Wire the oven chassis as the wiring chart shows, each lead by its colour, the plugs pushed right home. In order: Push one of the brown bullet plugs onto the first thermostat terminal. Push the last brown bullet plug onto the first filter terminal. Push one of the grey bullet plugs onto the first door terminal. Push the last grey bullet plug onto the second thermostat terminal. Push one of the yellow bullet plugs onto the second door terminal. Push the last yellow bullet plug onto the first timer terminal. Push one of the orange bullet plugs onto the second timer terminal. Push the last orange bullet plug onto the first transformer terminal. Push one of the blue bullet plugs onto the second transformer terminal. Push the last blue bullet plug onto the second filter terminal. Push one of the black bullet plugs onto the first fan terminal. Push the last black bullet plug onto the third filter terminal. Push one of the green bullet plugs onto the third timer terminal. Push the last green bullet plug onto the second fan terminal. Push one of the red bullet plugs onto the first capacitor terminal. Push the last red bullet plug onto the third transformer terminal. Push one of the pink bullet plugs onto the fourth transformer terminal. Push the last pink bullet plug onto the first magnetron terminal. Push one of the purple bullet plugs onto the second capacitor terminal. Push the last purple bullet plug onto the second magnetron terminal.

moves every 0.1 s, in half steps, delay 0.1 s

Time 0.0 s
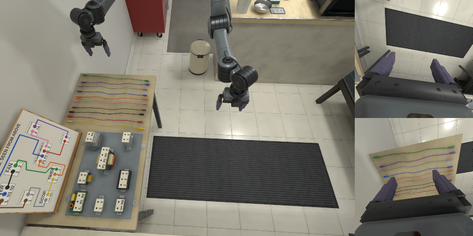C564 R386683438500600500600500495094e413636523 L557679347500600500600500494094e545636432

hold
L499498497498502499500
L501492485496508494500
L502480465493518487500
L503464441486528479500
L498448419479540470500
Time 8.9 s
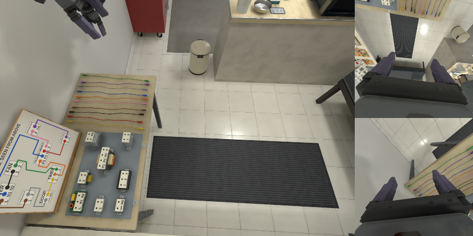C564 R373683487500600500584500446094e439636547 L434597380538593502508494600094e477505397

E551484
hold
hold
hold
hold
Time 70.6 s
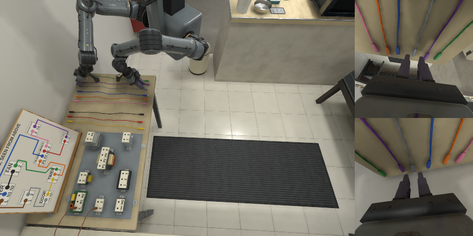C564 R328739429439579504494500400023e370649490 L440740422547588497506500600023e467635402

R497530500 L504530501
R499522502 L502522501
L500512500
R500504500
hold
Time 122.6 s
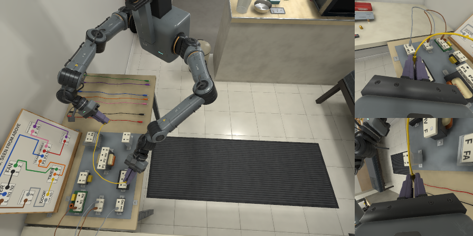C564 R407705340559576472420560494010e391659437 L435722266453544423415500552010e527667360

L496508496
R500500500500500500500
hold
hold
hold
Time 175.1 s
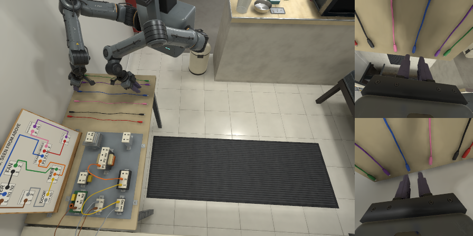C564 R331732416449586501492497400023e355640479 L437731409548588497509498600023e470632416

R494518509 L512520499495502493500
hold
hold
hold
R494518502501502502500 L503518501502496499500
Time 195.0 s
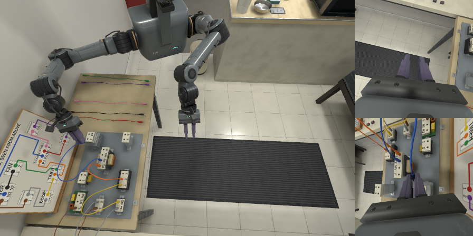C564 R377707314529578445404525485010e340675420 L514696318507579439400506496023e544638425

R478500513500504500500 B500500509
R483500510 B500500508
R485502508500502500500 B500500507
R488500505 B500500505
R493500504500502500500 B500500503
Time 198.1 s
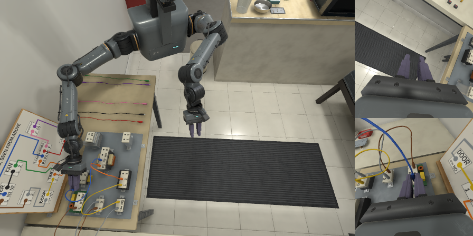C564 R372726259495553415400500506010e360674392 L518697319507584446403492476023e542641426

R497530449
R498532464
R500524479
R501516490
R499512496
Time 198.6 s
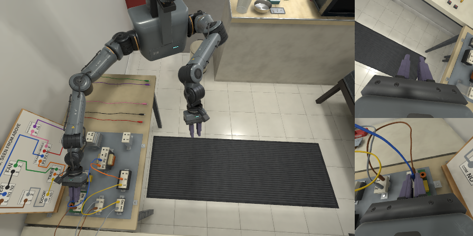C564 R371733248495552415400500506010e374680382 L518697319507584446403492476023e542641425

R500514500
R499518504
R498526506
R498524506
hold
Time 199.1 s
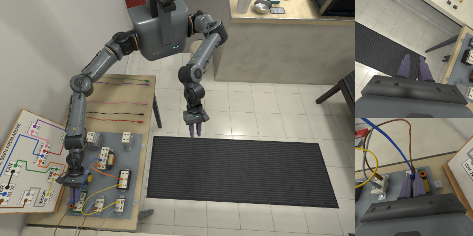C564 R371736248495550414400500506010e374681381 L518697319507584446403492476023e542641425

hold
hold
hold
hold
hold
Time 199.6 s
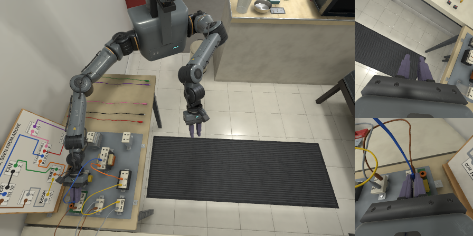C564 R371736248495550414400500506010e374682382 L518697319507584446403492476023e542641425

hold
hold
R500526508
R499534510
R498534512
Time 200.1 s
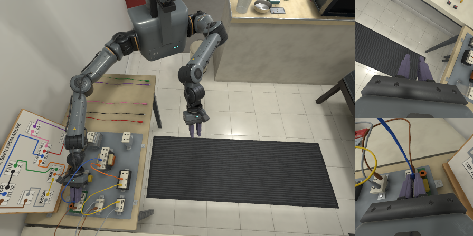C564 R371737248495550413400500506010e374682382 L518697319507584446403492476023e542641425

R500532513
hold
hold
R500520506
R499510502
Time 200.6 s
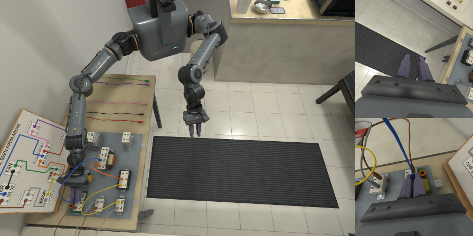C564 R371737248495550414400500506010e374682382 L518697319507584446403492476023e542641425

R500502500
R499498498
hold
hold
hold
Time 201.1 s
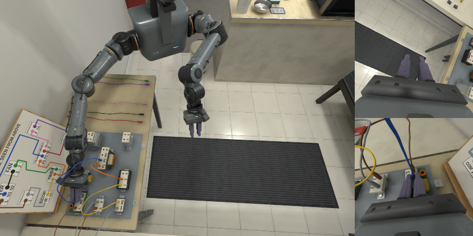C564 R371737248495552415400500506010e376682381 L518697319507584446403492476023e542641426

hold
hold
hold
hold
hold
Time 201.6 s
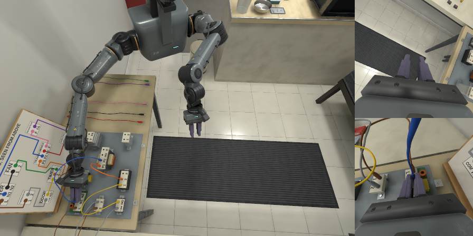C564 R371737248495552415400500506010e376682380 L518697319507584446403492476023e542641426

hold
hold
R500500500
R500502500500500500513
hold
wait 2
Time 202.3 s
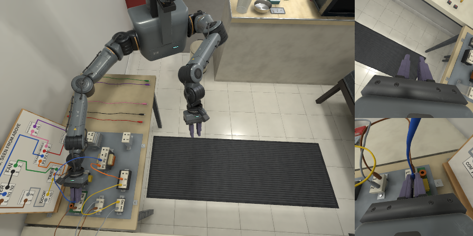C564 R371737248495552415400500506010e376682381 L518697319507584446403492476023e542641425

hold
hold
hold
R496498507
R496494520
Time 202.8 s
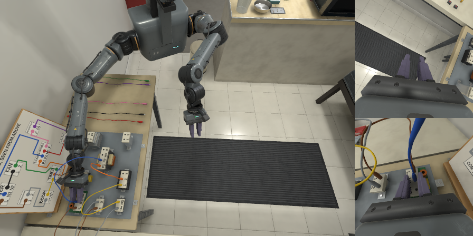C564 R372737248495552415400500506023e376682381 L518697319507584446403492476023e542641426

R492488539
R489486557
R480480565e429478556
R475474561
R482482538
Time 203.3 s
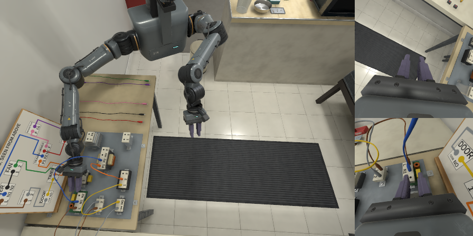C564 R368733261494552415400500506023e361677391 L518697319507584446403492476023e542641425

hold
hold
hold
R500500500
hold
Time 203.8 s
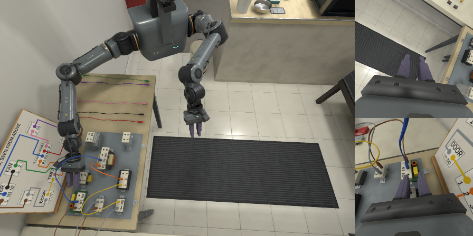C564 R367731264495552415400500506023e356677396 L518697319507584446403492476023e542641425

hold
R498500499
hold
hold
hold
R480496525
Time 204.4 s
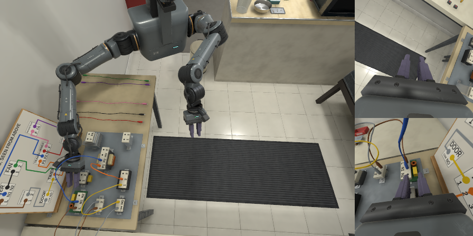C564 R366731264495552415400500506023e356677396 L518697319507584446403492476023e542641425

R461488553
R457480566
R469476562
R486482533
R497494510
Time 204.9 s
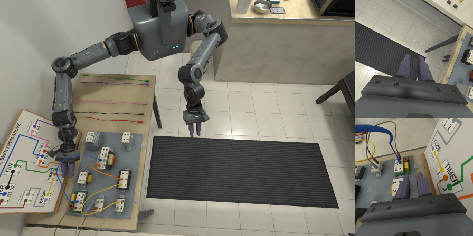C564 R358727277495552415400500506023e346678409 L518697320506584446403492476023e542641425

hold
hold
hold
R497480530 L500500500
R496460561
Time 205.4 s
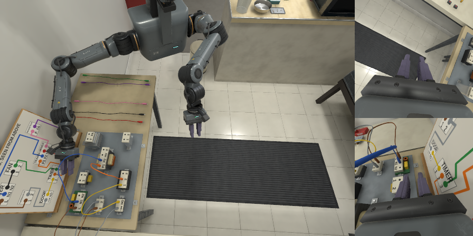C564 R358726279495552415400500506023e345678411 L518697319507584446403492476023e542641425

R496448576
R496440574
R493424556502496501500e484520545 L496504505504504499500
R489414536506490502500 L491508510508510500500
R493416517509480505500 L488508513508512500500
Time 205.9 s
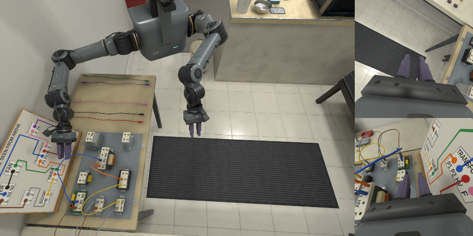C564 R357711296496552415400499505023e337682427 L518697320506585447403492477023e542641425

R501426502510472507500 L489510515508512500500
R518436495510468509500 L489510515509512498500
R534448491509466511500 L489510515509512498500
R545456491507466512500 L489510515508512500500
R552458488506468514500 L491510516508512500500
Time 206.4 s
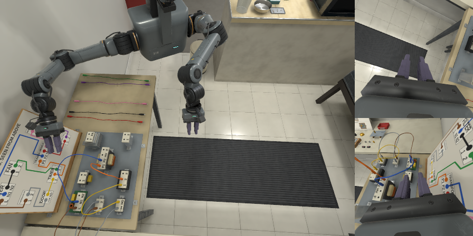C564 R361690297515560421403492475023e341676418 L514700325500589454401494489023e542641426

R558462488506470514500 L493510517508512500500
R564466490506470516500 L491508516508512500500
R566470491505470518500 L490508518508512500500
R569472492505470518500 L490508520508514500500
R573474493505472518500 L492510520510514501500
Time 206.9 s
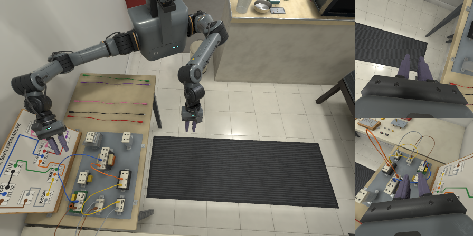C564 R378681294527567431417479448023e350666405 L512703329495592462400495500023e543641426

R577478494504472520500 L492510520511514499500
R579484495506472521500e547454462 L489510522511514499500
R581490495506472521500e547446470 L491510524510516501500
R584494498504474522500e547442475 L492512527512516502500
R585500501504474522500e551442478 L491512529513516500500
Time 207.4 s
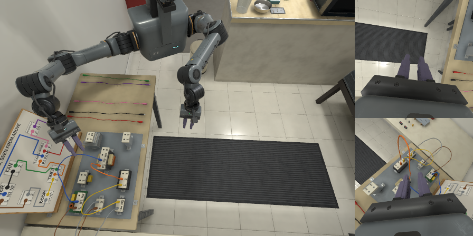C564 R397676293530575441437469428023e360656396 L510705335491595471401494513023e543640426

R587506503506474523500e554444481 L490510533513518500500
R587510503506474523500e560446483 L492510533514520502500
R588516506506474523500e563456479 L493512536514520502500
R589522510506474523500 L494512540515520500500
R590528513506474523500 L495510543516520501500
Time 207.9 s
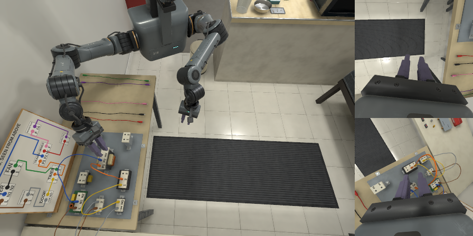C564 R424679294525585454468462413023e379640389 L507709345486598487405490531023e542639426

R590536515508474521500 L496512547519522499500
R589540517508474521500 L501512552521522500500
R588544520506474523500e574484483 L504512556523522501500
R585548524506474521500e574482489 L507512561523522501500e488480507
R580546526507476519500e571490488 L509510561523520499500e486476512
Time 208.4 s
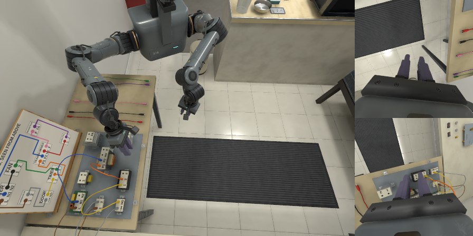C564 R446689298517592464496464407023e395637384 L507712357485599506413484546023e540638427

R562540523506482516500e558498488 L513506552521514498500
R543530515505486512500 L512504537517510499500
R522516509 L507502519
L500500506
hold
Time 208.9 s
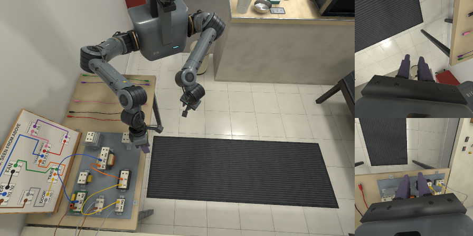C564 R461698303510595471515469406023e409636381 L510713369488596524418476553023e538634429

hold
hold
hold
R501500498
hold
R502500499
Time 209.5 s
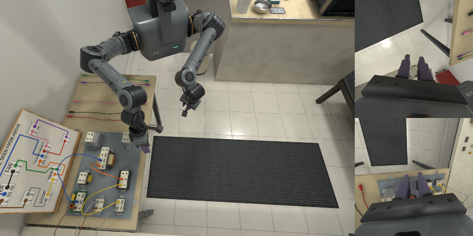C564 R461698303511595471514469406023e409636381 L510713369488596524418476553023e538634429

hold
R500500500
hold
B500500498
B500500490
B500500478
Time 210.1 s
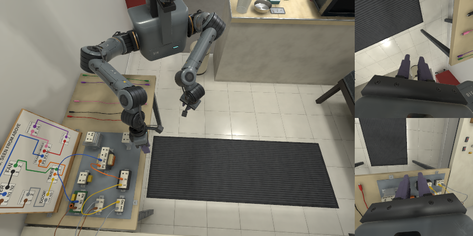C564 R461698303511595471514469406023e409636382 L509713369488596524419476553023e537634429

B500500466
B500500456
B500500448
B500500440
B500500433
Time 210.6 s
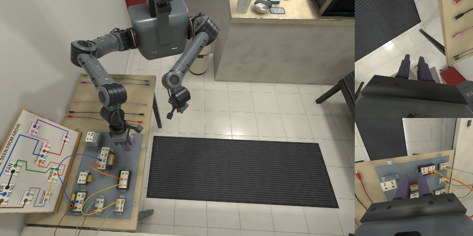C564 R436698306506595469501469405023e395636391 L493713365491596525427476564023e529634420

B500500428
B500500425
B500500423
B500500424
B500500426
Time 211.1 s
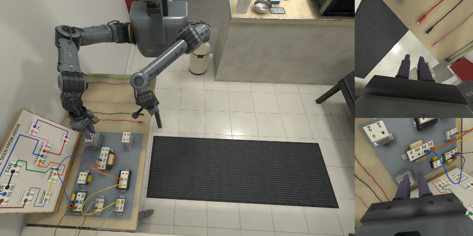C564 R382698325497595469472469409023e367636422 L454713364499596527450476583023e503634405

B500500430
B500500435
B500500442
B500500451
B500500460
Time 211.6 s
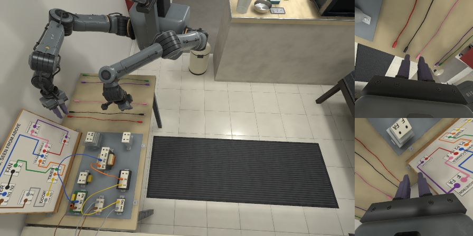C564 R347698350490595470452469418023e356636444 L426713371506596526470476592023e485634400

B500500471
B500500482
B500500493
hold
hold
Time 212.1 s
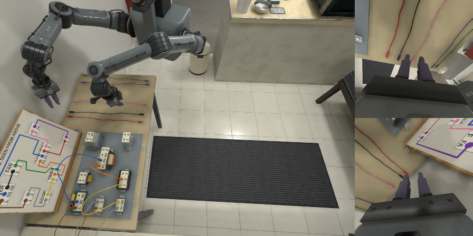C564 R334698363487595472444469423023e352636456 L415713376508596526479476595023e477634399

R493524504506494506500 L510512497497504495500 B500500499
R486548507509488513500 L519524497494508492500
R484562513514484518500 L528530497492510489500
R484566517518480520500 L536532495490512485500
R488564520520478521500 L537532496489512483500
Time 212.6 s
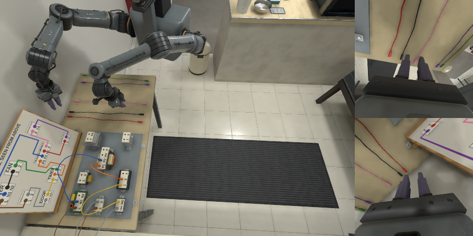C564 R331706364481595477453470417023e352638454 L419718375515597521483481597023e476634399

R490556524520480521500 L535528497490512485500
R493548524521480523500 L532524497490514485500
R493544524521480523500 L532522497490514485500
R493540524522480520500 L532522497490512485500
R495536525522480520500 L531522495492510486500
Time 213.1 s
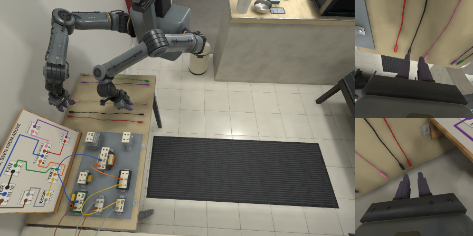C564 R328723371463593491478482404023e355642448 L429726374532594508495494600023e472634403

R495534525523480522500 L529524496492512486500
R497536524522482520500 L528526497493510488500
R499538519516486514500 L521532498494508489500
R498536513510490510500 L513532500496506493500
R497522506 L505520502
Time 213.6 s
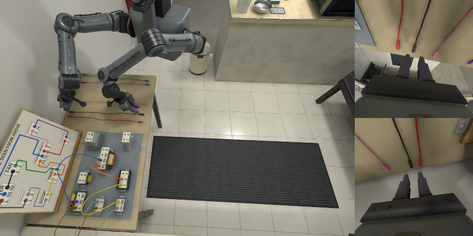C564 R328732377450586501495498400023e359644444 L436732373542591499503500600023e470636404

L502506499
R500500500500500500500
hold
R500502500 L500504500
R496516500500504500500 L504518500
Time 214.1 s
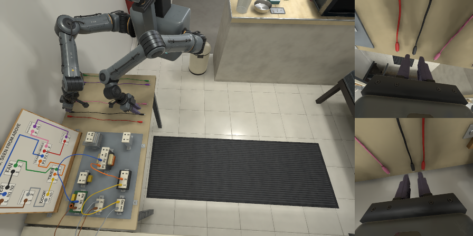C564 R327735378447585501497500400023e359645443 L437735373543590498504501600023e469637404

R489532501500508500500 L508532498
R491538500 L510536497
R493538499 L508536498
R496530500 L504530500500498500500
R498522501 L501524502e501520486
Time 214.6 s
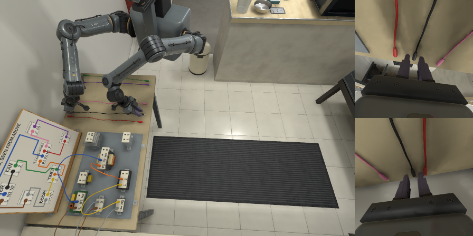C564 R325743378447585503494500400023e358650441 L439743373543590498504501600023e470641400

R500512500 Le502514490
hold
R502502499500500500500
R502502499500500500477 L500504500500500500477
hold
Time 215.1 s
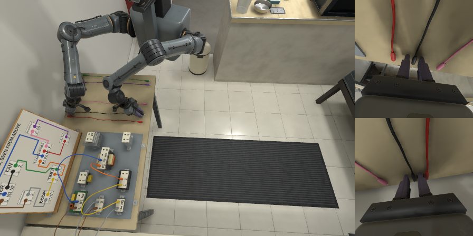C564 R325745378447585503494500400024e358652440 L439746373544590498503500600023e470643399

hold
hold
hold
hold
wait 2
R500490500 L500492500
